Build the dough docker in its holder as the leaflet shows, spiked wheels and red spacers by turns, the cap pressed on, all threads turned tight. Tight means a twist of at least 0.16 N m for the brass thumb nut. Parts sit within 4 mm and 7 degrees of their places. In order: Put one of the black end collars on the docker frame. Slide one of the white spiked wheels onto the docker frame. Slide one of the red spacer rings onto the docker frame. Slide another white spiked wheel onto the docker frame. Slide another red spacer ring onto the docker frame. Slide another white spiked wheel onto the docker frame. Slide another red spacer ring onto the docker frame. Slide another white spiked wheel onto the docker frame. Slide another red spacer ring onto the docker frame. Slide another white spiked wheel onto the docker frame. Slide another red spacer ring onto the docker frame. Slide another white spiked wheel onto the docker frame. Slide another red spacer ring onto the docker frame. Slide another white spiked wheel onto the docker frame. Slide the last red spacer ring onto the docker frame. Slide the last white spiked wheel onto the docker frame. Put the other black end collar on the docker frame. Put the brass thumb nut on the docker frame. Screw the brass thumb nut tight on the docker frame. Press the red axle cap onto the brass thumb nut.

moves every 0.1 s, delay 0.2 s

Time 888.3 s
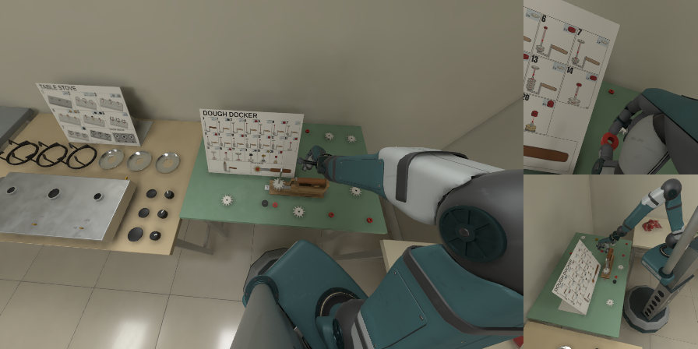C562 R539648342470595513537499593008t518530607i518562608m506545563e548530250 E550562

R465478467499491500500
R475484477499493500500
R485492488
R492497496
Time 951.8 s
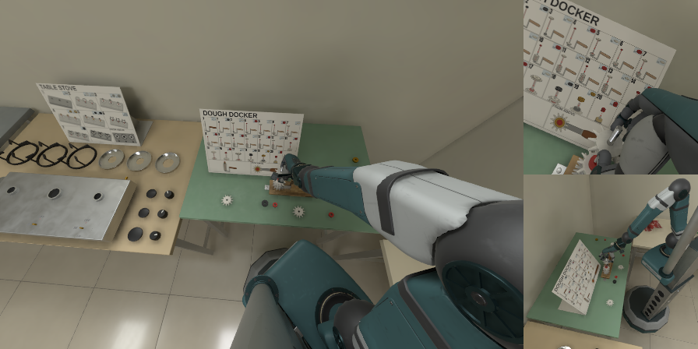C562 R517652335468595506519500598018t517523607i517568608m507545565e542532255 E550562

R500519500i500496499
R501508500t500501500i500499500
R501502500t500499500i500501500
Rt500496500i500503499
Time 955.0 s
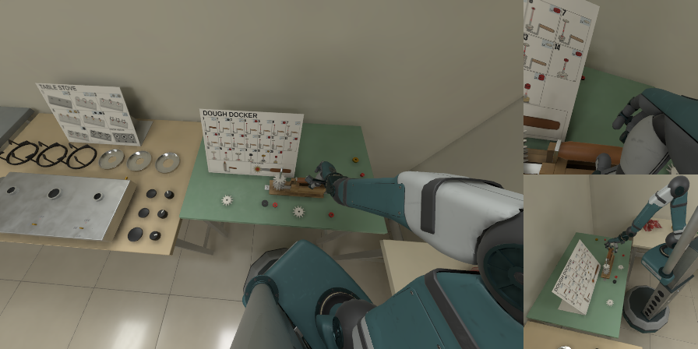C562 R549653331471595515546500589025t516519606i516574608m507543574e551530249 E550562

hold
B497500496
B489500485
R500500500 B476501470
B464501454
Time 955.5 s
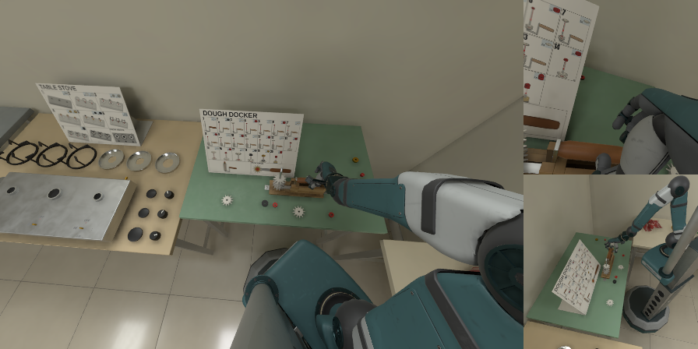C562 R549653331471595515546500589025t516519606i516574608m507543574e551530249 E550562

R500499498500501500500 B454502443
B447503433
R501500500 B442504426
B442504426
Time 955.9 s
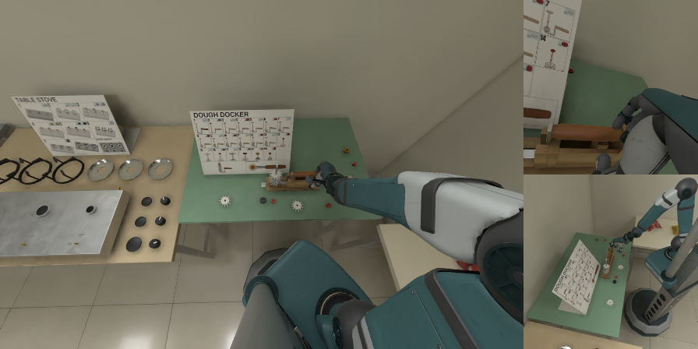C562 R549653331471595515547500588025t516519606i516574608m507543574e549530247 E550562

R500500500 B445504430
B450503437
B458502448
B469501461
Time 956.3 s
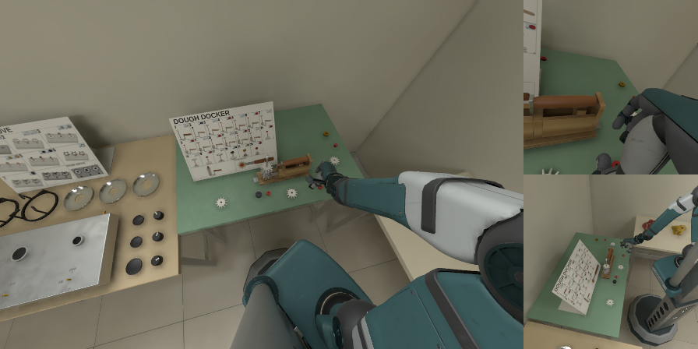C562 R550653331471595515547500588025t516519606i516574608m507543574e550530248 E550562

R500500501 B482501476
B493500493
R500501501 B499500509
B501500523
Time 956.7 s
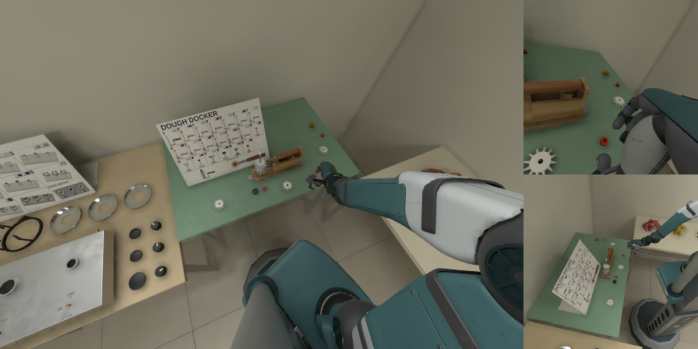C562 R550653331471594516547500588025t516519606i516574608m507543574e551530250 E550562

R499500500500499500500 B501500537
R499500500 B500500550
R499500500 B500500561
B500500569
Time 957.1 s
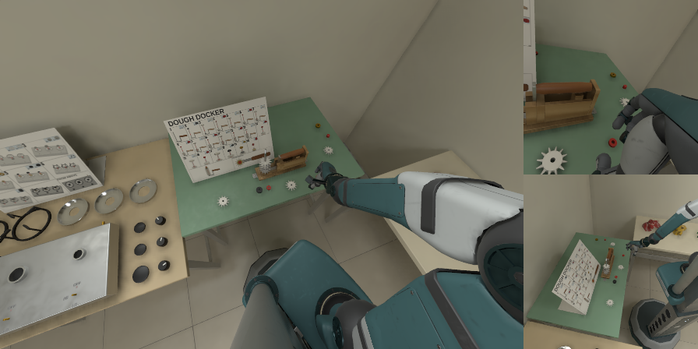C562 R549653331471595515546500589025t516519606i516574608m507543574e550530250 E550562

B500500575
B500500579
B500500579
B500500576
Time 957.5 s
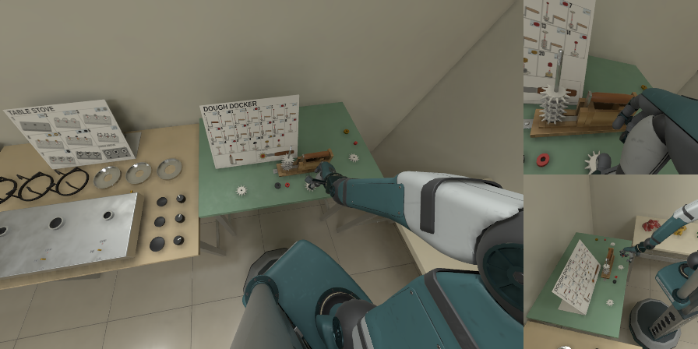C562 R549654331471595515546500589025t516519606i516574608m507543574e550530250 E550562

B500500570
B500500562
B500500552
R500500500500500500500 B500500540
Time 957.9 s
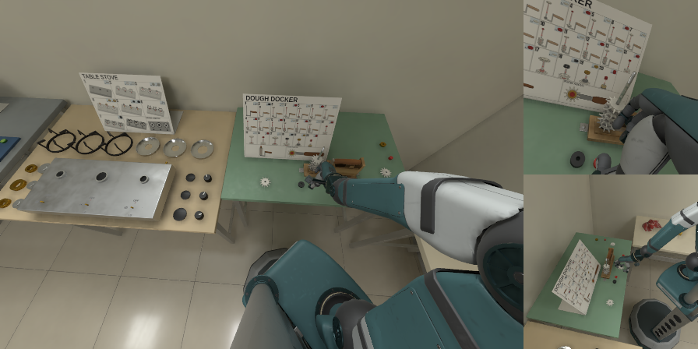C562 R549654331471595515546500589025t516519606i516574608m507543574e551530250 E550562

B500500526
R501500500 B500500512
hold
hold
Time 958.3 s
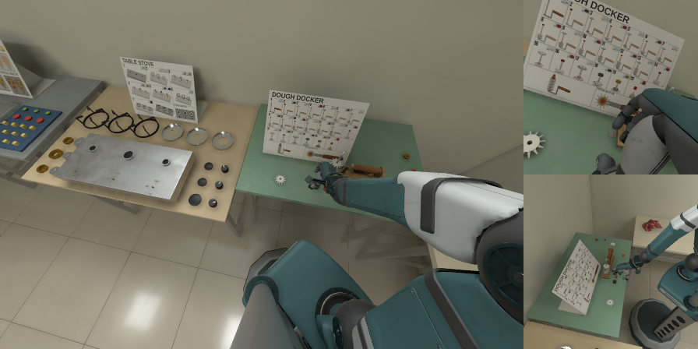C562 R549654331471595515546500589025t516519606i516574608m507543574e551530250 E550562

hold
hold
R509509499501504501500i500499499
R519520497501509503500t500502500i501496499m500500498
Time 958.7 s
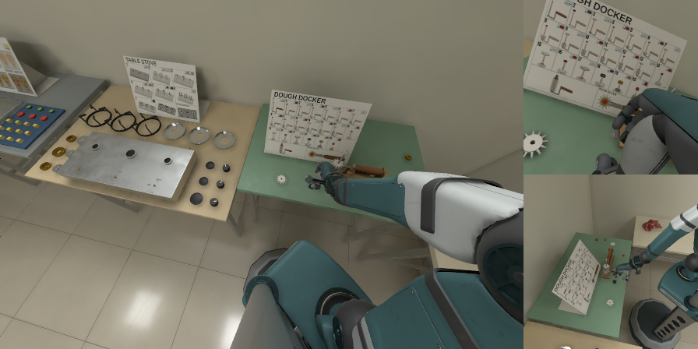C562 R549654331471595515546500589025t516519606i516574608m507543574e551530250 E550562

R531533496502514505500t500501500i500499500m499500500
R540541495504517505500t500502500i500497500m500500499
R545546494505519505500t500499500i500499500m500500501
R544545494505518505500t500502500i500497499m500500499
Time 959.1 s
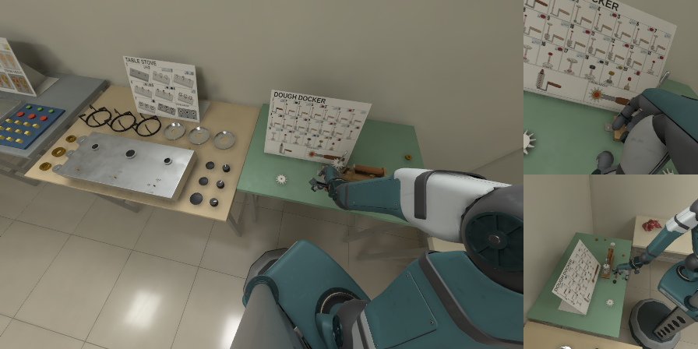C562 R558663330469593522558501581022t516520606i517572607m506543573e556536262 E550562

R536536495504515504500t500501500i500499500m500500501
R526525496503510502500t500504499i500497499m500500499
R515513497502506501500t500501500i500499500m500500501
Rt501501500i500501500
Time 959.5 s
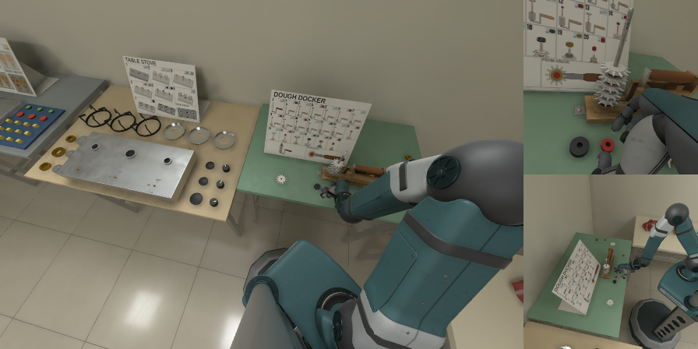C562 R572679328469589534575501566020t516522606i517570607m506543574e566548277 E550562

Ri500502501
R502500499
hold
hold
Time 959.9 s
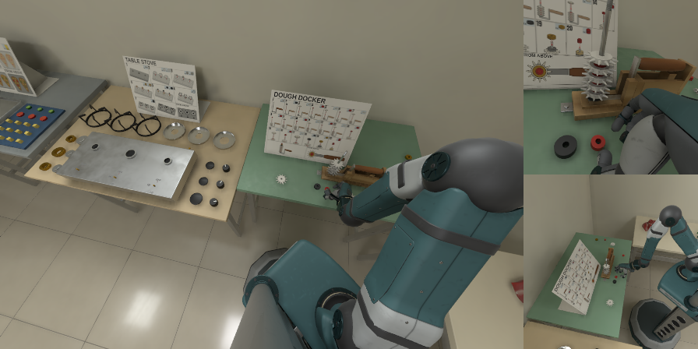C562 R575681328470588536577500564018t517524606i517570607m506543574e567549278 E550562

R499505507500499500500
R499511513500498500500
R499515514
R500515510500499500500
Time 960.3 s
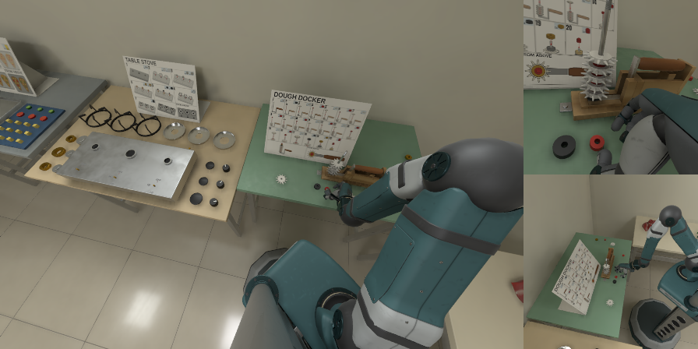C562 R575683330470588536577500564018t517524606i517570608m506543574e568551281 E550562

R500514505
R500512502
R500507501
R500503500
